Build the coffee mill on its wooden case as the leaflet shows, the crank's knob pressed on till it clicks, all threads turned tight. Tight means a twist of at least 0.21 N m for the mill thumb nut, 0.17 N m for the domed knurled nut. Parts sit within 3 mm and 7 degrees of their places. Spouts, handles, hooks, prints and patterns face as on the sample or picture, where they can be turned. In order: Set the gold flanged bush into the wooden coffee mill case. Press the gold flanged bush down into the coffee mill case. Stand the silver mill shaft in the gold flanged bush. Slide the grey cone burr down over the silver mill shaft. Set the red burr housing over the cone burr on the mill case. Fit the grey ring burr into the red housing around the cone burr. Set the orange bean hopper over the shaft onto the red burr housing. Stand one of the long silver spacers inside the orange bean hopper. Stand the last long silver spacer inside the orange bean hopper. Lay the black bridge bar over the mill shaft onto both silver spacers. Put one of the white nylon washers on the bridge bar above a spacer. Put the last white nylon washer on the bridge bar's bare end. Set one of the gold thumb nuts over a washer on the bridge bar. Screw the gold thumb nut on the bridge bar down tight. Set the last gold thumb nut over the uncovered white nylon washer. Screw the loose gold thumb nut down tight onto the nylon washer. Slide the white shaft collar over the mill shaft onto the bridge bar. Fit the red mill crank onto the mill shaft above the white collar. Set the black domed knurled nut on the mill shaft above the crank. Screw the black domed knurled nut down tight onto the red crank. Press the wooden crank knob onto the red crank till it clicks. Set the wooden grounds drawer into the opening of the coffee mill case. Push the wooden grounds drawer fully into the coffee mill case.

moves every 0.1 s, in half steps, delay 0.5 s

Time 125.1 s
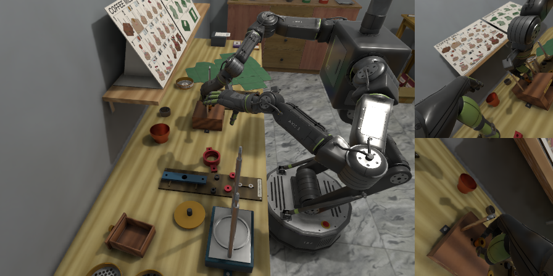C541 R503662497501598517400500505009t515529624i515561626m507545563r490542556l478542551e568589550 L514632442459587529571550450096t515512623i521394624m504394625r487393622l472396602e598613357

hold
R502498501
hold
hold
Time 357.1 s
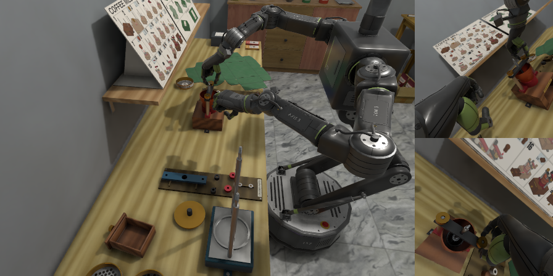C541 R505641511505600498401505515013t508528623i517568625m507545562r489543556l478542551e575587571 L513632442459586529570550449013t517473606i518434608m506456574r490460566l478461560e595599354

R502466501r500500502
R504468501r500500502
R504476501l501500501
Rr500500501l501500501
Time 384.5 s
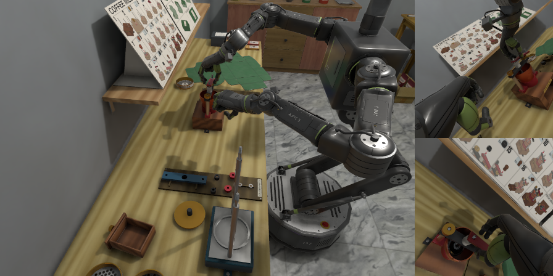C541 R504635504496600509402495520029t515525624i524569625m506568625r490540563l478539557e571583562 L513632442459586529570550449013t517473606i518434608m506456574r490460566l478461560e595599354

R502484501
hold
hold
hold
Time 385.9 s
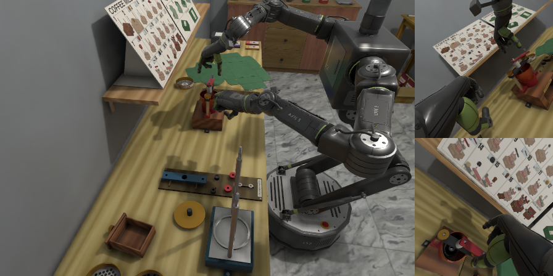C541 R504624504496600509402495520058t515499625i519598626m506546594r490541566l479539559e572576561 L513632442459586529570550449013t517473606i518434608m506456574r490460566l478461560e595599354

R508498514t500511501i500482502
R517498534500498500500t500516501i500489502
R525506560498496499500t500514501i500488500
R527516578496494499500t500512500i500491499e537510573
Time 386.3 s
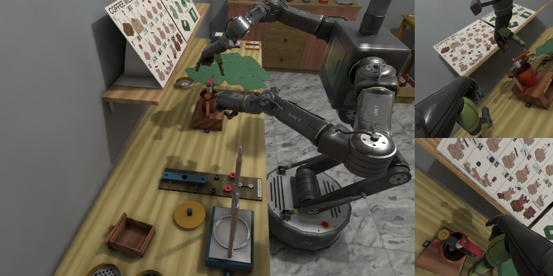C541 R504624504496600508402494520071t515488623i515605623m506543576r490541566l479539559e572577562 L513632442459586529570550449013t517473606i518434608m506456574r490460566l478461560e595599354

R521532587496494499500t500513500i500490500
R509546584496494499500t500513500i500488500
R496562580496494499500t500511500i500489500
R486570572497494497500t500502500i500495500m500500499
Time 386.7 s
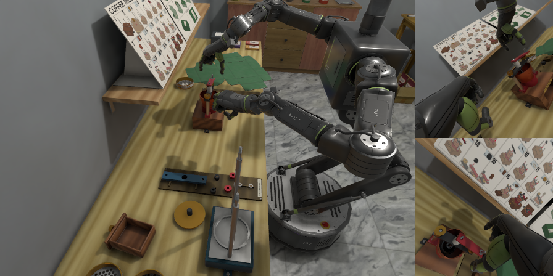C541 R506624509496600508402495519052t515501624i515592626m506544575r490541566l479539559e574577565 L513632442459586529570550450013t517473606i518434608m506456574r490460566l478461560e595599354

R479574567497494497500t501512498i501487498m500500497r500500498l500500498e521538529
R479576563496494499500t500501500i500497500m500499500r500499500l500500501e516536521
R481576563496494500500t501511498i501487498m500500499r500500499l500500499e515536518
R480576565496494500500t500497501i499504501m500500502r500500501l500500501
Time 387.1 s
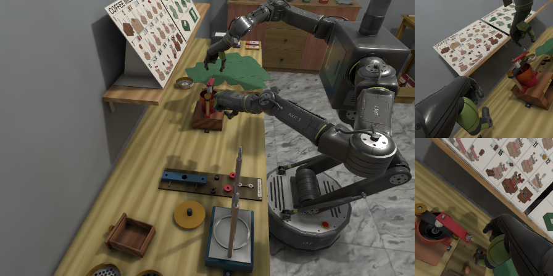C541 R509633527497600505401496515030t515516625i515578626m506544575r490541566l479539559e582582581 L513632442459586529570550449013t517473606i518434608m506456574r490460566l478461560e595599354

R480574561498494499500
R482572553498496499500
R489562536
R495546519
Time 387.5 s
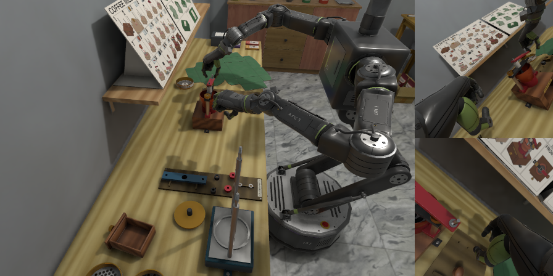C541 R504650541499600502401499510017t515524624i516569625m506543573r490540565l479539559e587590588 L513632442459587529570550449013t517473606i518434608m506456574r490460566l478461560e595599354

R500526504500498500500
R502508501
hold
hold
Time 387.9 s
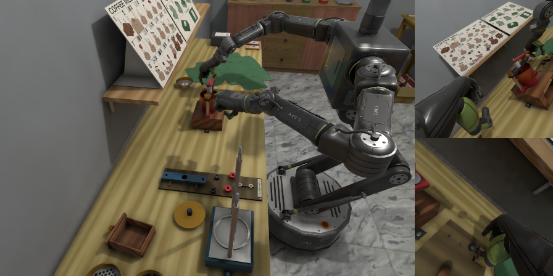C541 R499667554500600500400500506021t515522625i515572626m506543575r490540566l478539559e589599591 L513632442459587529570550449013t517473606i518434608m506456574r490460566l478461560e595599354

hold
hold
hold
R501496498
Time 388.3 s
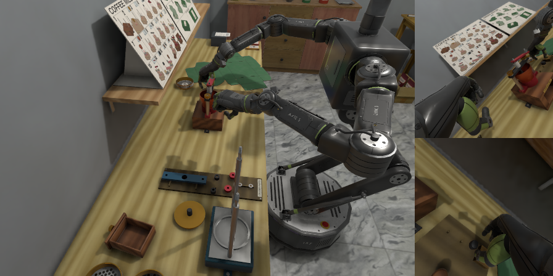C541 R499672555500600499400500505021t515522625i515572626m506543575r490540566l478539559e589602590 L513632442459587529570550449013t517473606i518434608m506456574r490460566l478461560e595599354

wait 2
R502502501
R502518501
R504536501
R504542501e495516492
R502538501
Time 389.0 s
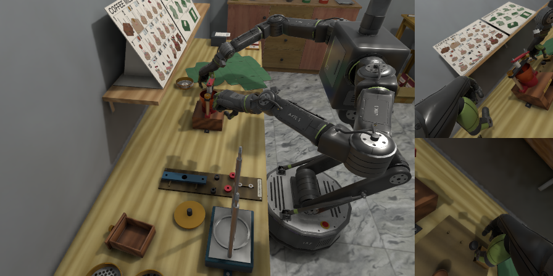C541 R499672555500600500400500505021t515522625i515572626m506543575r490540566l478539559e589602590 L513632442459587529570550449013t517473606i518434608m506456574r490460566l478461560e595599354

R500520500
R502504501
hold
Rt500507500i500494500
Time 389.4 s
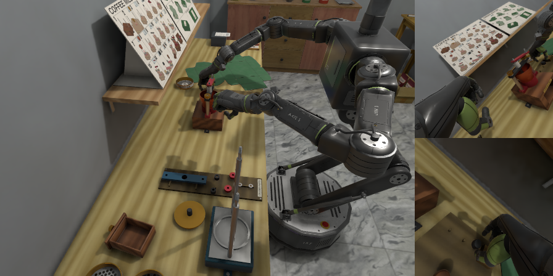C541 R499677555500600499400500505021t515522625i515572626m506543575r490540566l478539559e589605589 L513632442459587529570550449013t517473606i518434608m506456574r490460566l478461560e595599354

hold
Rt500507500i500493500
Rt500506500i500493500
Rt500502500i501493500
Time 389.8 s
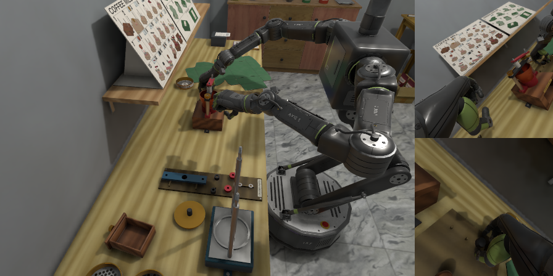C541 R499681555500600499400500505021t515522625i515572626m506543575r490540566l478539559e588606588 L513632442459587529570550449013t517473606i518434608m506456574r490460566l478461560e595599354

Rt500505498i501494498m500500499
Rt501511496i502490496m500500497r500500497l501500498
Rt502517495i502487495
Rm500500497r500500497l501501497
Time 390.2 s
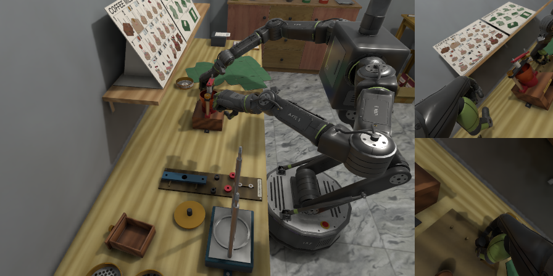C541 R499681555500600499400500505011t515528625i515566626m506543575r490540566l478539559e588606588 L513632442459587529570550449013t517473606i518434608m506456574r490460566l478461560e595599354

Rt501515496m500500497r500500497
Ri501486496m500500497l501500498
Rt502514496m500500497r500500497l500500498
hold
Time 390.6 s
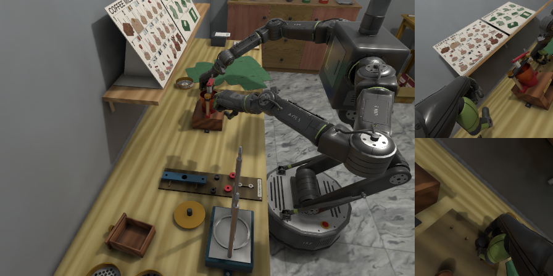C541 R499681555500600500400500505009t515529624i516564625m506543573r490540564l479539558e588606588 L513632442459587529570550449013t517473606i518434608m506456574r490460566l478461560e595599354

R502494501m500500497r500501497l500500498 L502498505t500506500i499494500
R502476501 L508500524499500497500t499512502i498487501
R502452501m500500497r500501498l500501498 L514502550496502494500t498512502
R500426500 L517504575494502493500
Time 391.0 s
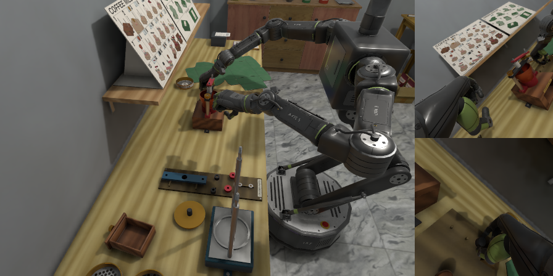C541 R499681555500600500400500505009t515530624i515564625m506544569r490540561l479540555e588606588 L513632442459587529570550449013t517473606i518434608m506456574r490460566l478461560e595599354

R500406500e508454514 L520506595492502493500
R502398501m500501498r500501499l500501499e507450511 L524508603493502491500e417516568
R503394497500500500500e505452508 L523508605493502491500e418510576
R502390488499498502500e503454503 L523510600493502491500
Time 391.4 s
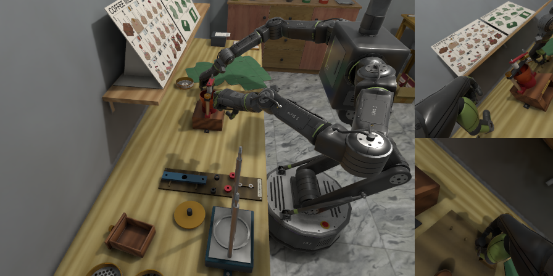C541 R499678555500600499400500505009t515530624i515564625m507544566r490541558l479540553e588606588 L514633446461587529571549449026t517481607i516425608m506456574r490460566l478461560e594600355

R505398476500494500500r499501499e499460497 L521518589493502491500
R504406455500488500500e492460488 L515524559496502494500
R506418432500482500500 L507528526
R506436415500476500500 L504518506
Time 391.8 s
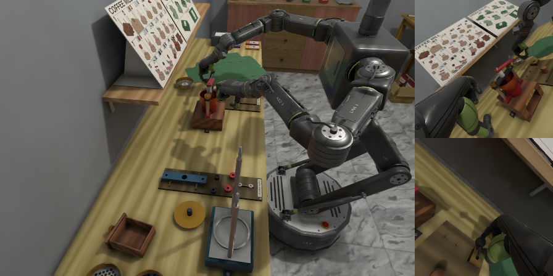C541 R499658555500600500400500506009t515530624i515564625m507544563r490542557l478542552e590597591 L518635466467591524573541445033t515486608i516421609m506456574r490460566l478461560e578604366

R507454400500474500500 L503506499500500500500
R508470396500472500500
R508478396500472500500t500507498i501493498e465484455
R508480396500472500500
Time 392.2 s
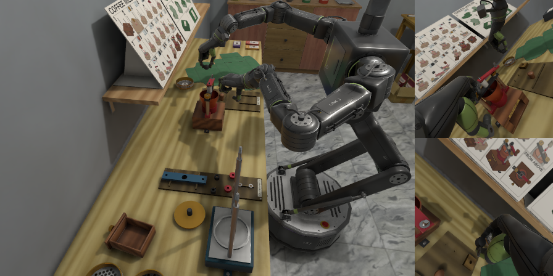C541 R499637548499600499400499499010t515530624i515564625m507545563r490543556l478542551e590587591 L522640483473594521574534443033t515486608i516421609m506456574r490460566l478461560e565606382

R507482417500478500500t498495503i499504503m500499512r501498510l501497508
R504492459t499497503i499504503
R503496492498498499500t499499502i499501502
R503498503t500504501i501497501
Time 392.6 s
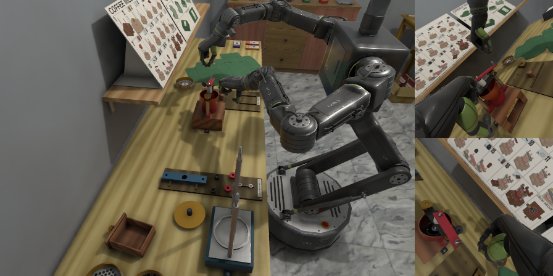C541 R501628526500600500402500479000t517541621i517553622m507545563r490543556l478542551e584583584 L522642483473594521575534443033t515486608i516421609m506456574r490460566l478461560e565608383

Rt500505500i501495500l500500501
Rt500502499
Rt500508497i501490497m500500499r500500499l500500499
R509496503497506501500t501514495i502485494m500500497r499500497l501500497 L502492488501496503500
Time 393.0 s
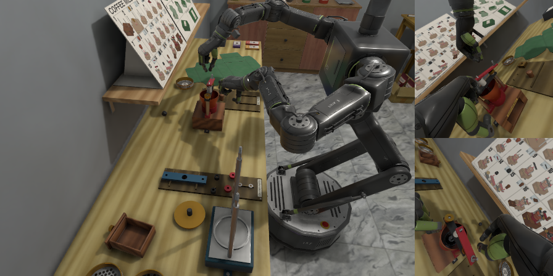C541 R502625512500600500406500467000t515537624i516556625m507543573r491541565l479539558e579581576 L522642483473594521574534443033t515486608i516421609m506456574r490460566l478461560e565608383

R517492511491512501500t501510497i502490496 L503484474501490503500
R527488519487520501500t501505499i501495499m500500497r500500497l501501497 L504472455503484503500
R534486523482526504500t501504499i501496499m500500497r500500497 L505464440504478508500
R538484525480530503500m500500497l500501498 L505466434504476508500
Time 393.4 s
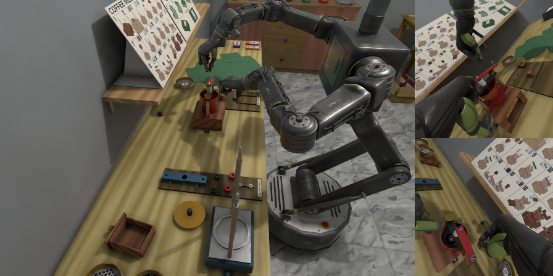C541 R502625513500600499406500467000t515540624i517553626m507544574r491541566l479539560e579581577 L522642483473594521574534443033t515486608i516421609m506456574r490460566l478461560e565608383

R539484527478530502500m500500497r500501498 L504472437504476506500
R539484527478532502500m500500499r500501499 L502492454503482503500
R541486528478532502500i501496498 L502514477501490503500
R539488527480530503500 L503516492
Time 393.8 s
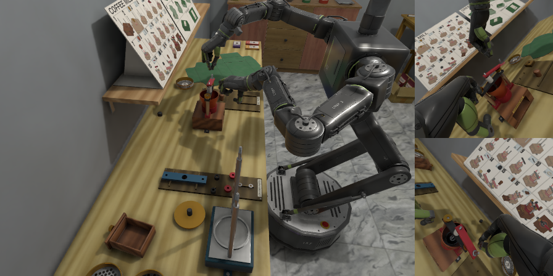C541 R506624515499600492402497478000t515541624i517552626m507544571r490541562l479539556e582581581 L522637475468593520578537451033t515486608i516421609m506456574r490460566l478461560e567607379

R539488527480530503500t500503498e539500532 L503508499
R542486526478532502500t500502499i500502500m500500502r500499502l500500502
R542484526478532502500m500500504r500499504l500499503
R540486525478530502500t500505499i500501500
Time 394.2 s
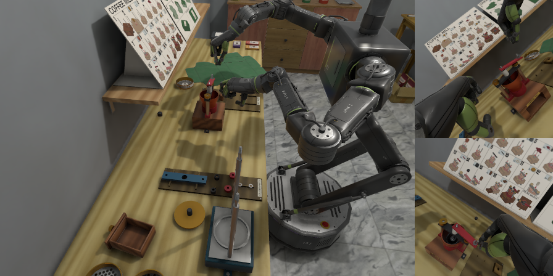C541 R514621520492597476400493503000t515541624i517552626m507544568r490541560l479540554e590582591 L522634463462591517583542464033t515486608i516421609m506456574r490460566l478461560e574607371

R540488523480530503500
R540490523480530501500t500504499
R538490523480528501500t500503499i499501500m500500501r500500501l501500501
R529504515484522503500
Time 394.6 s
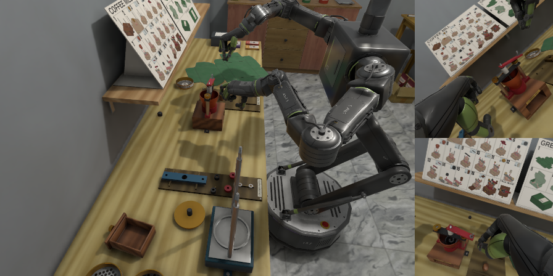C541 R522618526483591463404493527000t515539624i518550625m507544569r490541561l479540556e600583599 L522636463461591517583542465033t515486608i516421609m506456574r490460566l478461560e575608370

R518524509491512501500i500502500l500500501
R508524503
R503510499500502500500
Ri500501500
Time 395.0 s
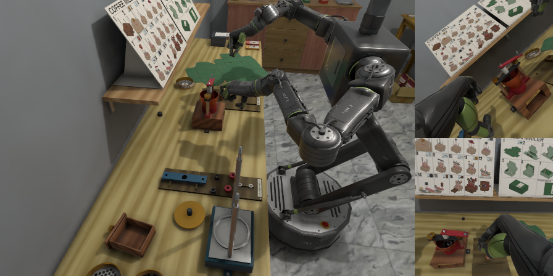C541 R530616531471584454413497549000t514539625i518550625m507544572r490540564l478539558e608585604 L522636463461591517583542464033t515486608i516421609m506456574r490460566l478461560e575608370

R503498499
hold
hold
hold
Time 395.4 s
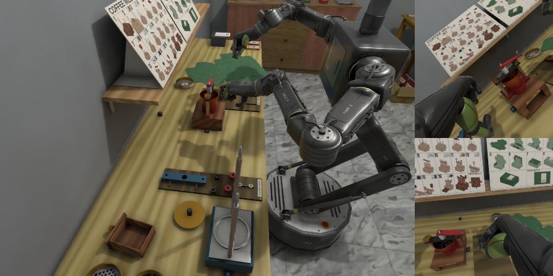C541 R533619533467581452418500557000t514539625i518550625m507544573r490540565l478539559e612588606 L522636463461591517583542464033t515486608i516421609m506456574r490460566l478461560e575608370

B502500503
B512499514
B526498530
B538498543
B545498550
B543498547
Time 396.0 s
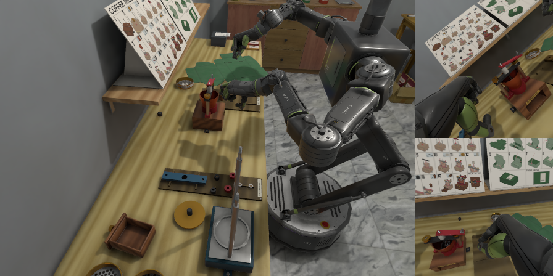C541 R533619533467581452418500557000t514539625i518550625m507544573r490540565l478539559e612588606 L522636463461591517583542464033t515486608i516421609m506456574r490460566l478461560e575608370

B534498539
Ri500502500 B521499524
hold
hold
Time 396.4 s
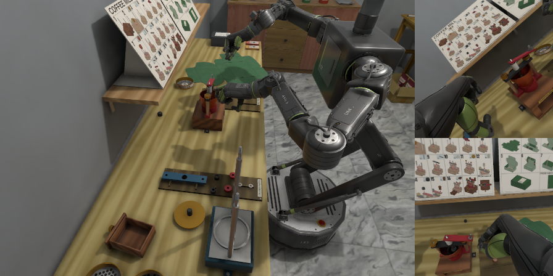C541 R521619525470581449414499550000t514539625i518550625m507544573r490540565l478539559e592588605 L516635455460590513586543471033t515486608i516421609m506456574r490460566l478461560e574608367

hold
hold
hold
hold
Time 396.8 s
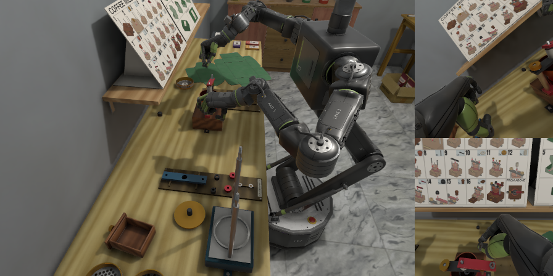C541 R498620512477581446408500539000t514539625i518550625m507544573r490540565l478539559e562588600 L502637442459591509589541482033t515486608i516421609m506456574r490460566l478461560e573608361

hold
hold
hold
hold
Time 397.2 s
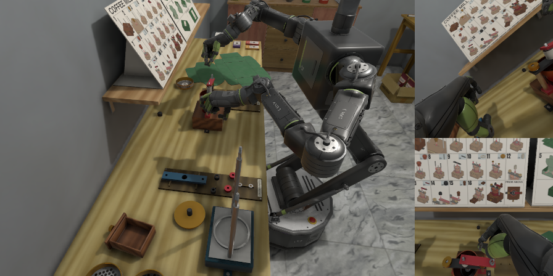C541 R501619512476581446408500540000t514539625i518550625m507544573r490540565l478539559e563588600 L504636442458591509589542482033t515486608i516421609m506456574r490460566l478461560e573608361

hold
hold
hold
hold
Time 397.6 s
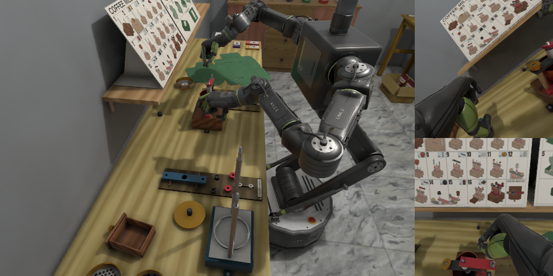C541 R500620512477581446408500540000t514539625i518550625m507544573r490540565l478539559e563588600 L503636442459591509589542482033t515486608i516421609m506456574r490460566l478461560e573608361

hold
hold
hold
hold
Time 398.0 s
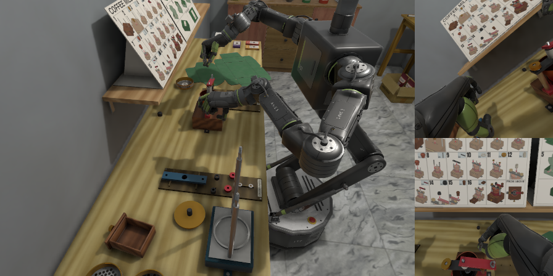C541 R500619512477581446408500540000t514539625i518550625m507544573r490540565l478539559e563588600 L503636442459591509589542482033t515486608i516421609m506456574r490460566l478461560e573608361

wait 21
R489516502
R472538507t500499499i500505501
R456558509t500489500i499515502m500500501r500500501
R445572512t500481500i498523501l501500501
R439578514t500482500i497525501m500500501
R439580516i498513498l500500501e485528488
R439580514t500497499i499504498
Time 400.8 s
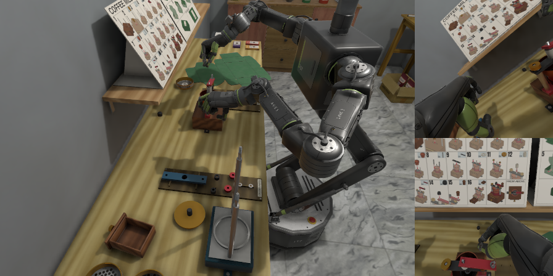C541 R499621512477581446408500540000t514539625i518550625m507544573r490540565l478539559e562589600 L503636442459591509589542482033t515486608i516421609m506456574r490460566l478461560e573608361

R439580514i500499499
R438582513500500500500t500501500
R438580513i500499500
R438580513e469532463
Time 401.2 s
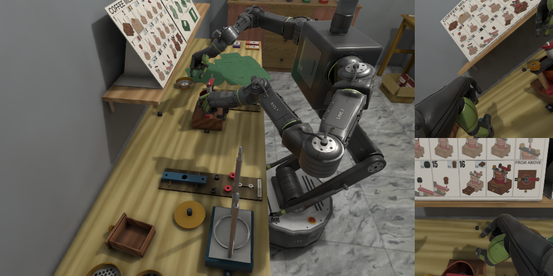C541 R487636514477581446408500539019t514523624i516571627m507544574r490540566l479539559e560596598 L503636442459591509589542482033t515486608i516421609m506456574r490460566l478461560e573608361

R438578511e468530458
R432568500t501501501i500499500e461532445
R428558488
R429538474498500499500
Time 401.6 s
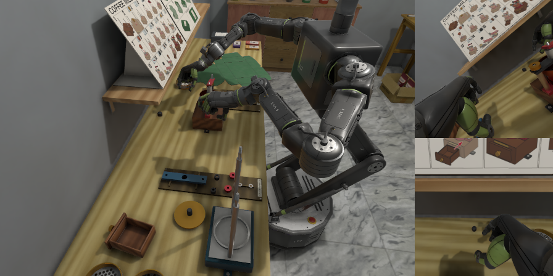C541 R473655517478581446408500539024t514520624i515574626m507544574r490540566l478539560e555603593 L503636442459591509589542482033t515486608i516421609m506456574r490460566l478461560e573608361

R433520462
R446504461
R464496470
R482494485
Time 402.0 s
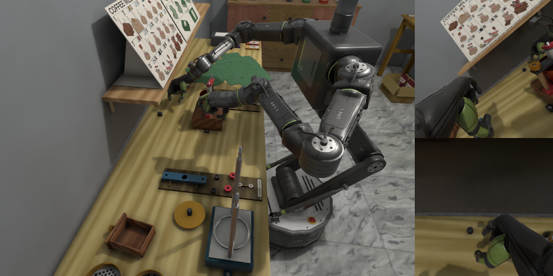C541 R458672519478581446408500539023t515520624i515574626m507544574r490540566l478539560e548610583 L503636442459591509589542482033t515486608i516421609m506456574r490460566l478461560e573608361

hold
hold
hold
hold
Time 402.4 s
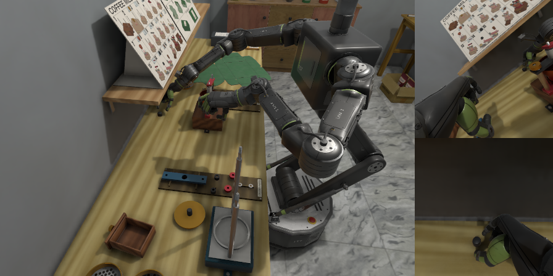C541 R444678512478581445408501538022t515521625i515573626m507544574r490540566l478539560e539613567 L503636442459591509589542482033t515486608i516421609m506456574r490460566l478461560e573608361

hold
R503510499
R503522497500502500500
R503522497e499510487
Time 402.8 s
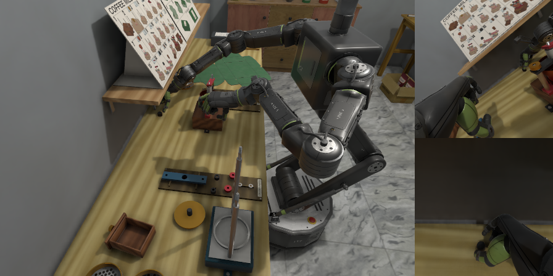C541 R441678510478581446408500538022t515521625i515573626m507544574r490540566l478539560e538614564 L503636442459591509589542482033t515486608i516421609m506456574r490460566l478461560e573608361

R502516501e498506489
R502508501e497504490
hold
hold
Rt500506500i500493500
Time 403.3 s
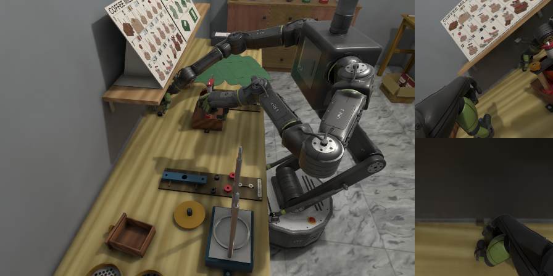C541 R441680510477581446408500539022t515521625i515573626m507544574r490540566l478539560e538615563 L503636442459591509589542482033t515486608i516421609m506456574r490460566l478461560e573608361

hold
Rt500506499i500493499
Rt500506499i500493499
Ri500494500
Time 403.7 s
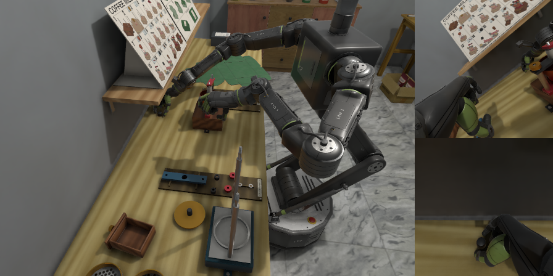C541 R441683510477581446408500539022t515521625i515573626m507544574r490540566l478539560e537616561 L503636442459591509589542482033t515486608i516421609m506456574r490460566l478461560e573608361

Rt500502499i500498499
Rt500508497i501492497m500500498r500500498l501500498
Rt501515496i502486495m500500497r500500497
Rt502517495i503485495m500500497l501500497
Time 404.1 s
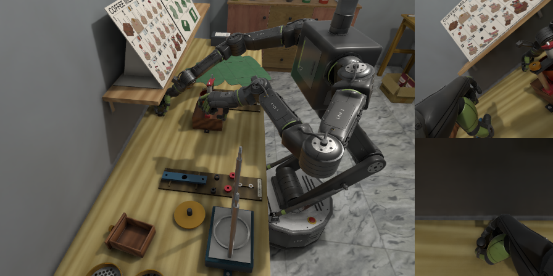C541 R441683510477581446408500539012t515527624i515566625m507544574r490540566l478539560e537616561 L503636442459591509589542482033t515486608i516421609m506456574r490460566l478461560e573608361

Rm500500497r500500497
Ri502485495m500500497r500500497l501500497
Rm500500497r500500497
Rm500500497r500500497l500500498
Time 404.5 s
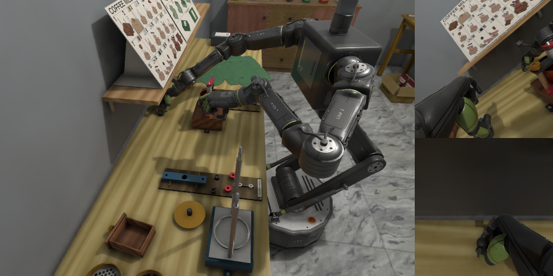C541 R441683510477581446408500539010t515528624i515564625m507544573r490540565l479539559e537616561 L503636442459591509589542482033t515486608i516421609m506456574r490460566l478461560e573608361

R504494500m500500497r500500497l500500498
R506484500
R511472500m500500497r499501498l500501498
R529466496
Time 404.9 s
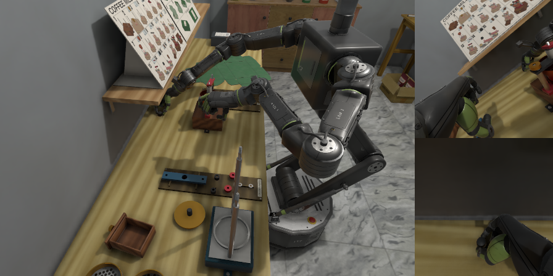C541 R441683510477581446408500539009t515529624i515563625m507544569r490540561l479539555e537616561 L503636442459591509589542482033t515486608i516421609m506456574r490460566l478461560e573608361

R551466495
R564462500499498502500m500501499r500501499l500501499
R570456507499496502500
R572448518500494500500e533468566
